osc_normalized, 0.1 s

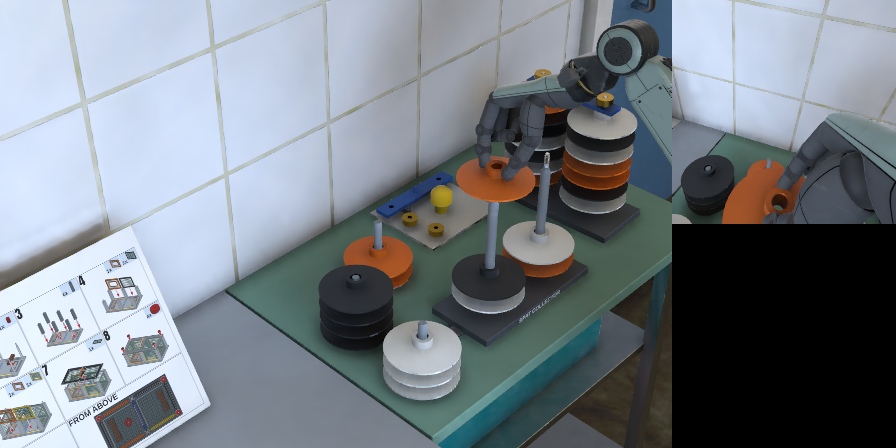R 472 183 291, -6 42 -90, 99 15 0, 14, tips 19 32 149, 21 77 150, 8 53 76, -14 51 68. Base. Camera -613 1113 1213, 70 -41 -59, -53 -85 -3

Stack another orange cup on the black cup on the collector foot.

[0.001, 0.000, -0.046, 0.000, 0.000, 0.000, 1.00, 0.000, 0.000, 0.000, 0.000, 0.000, 0.000, 0.000, 0.000, 0.000, 0.000, 0.000, 0.000, 0.000, 0.000, 0.000]
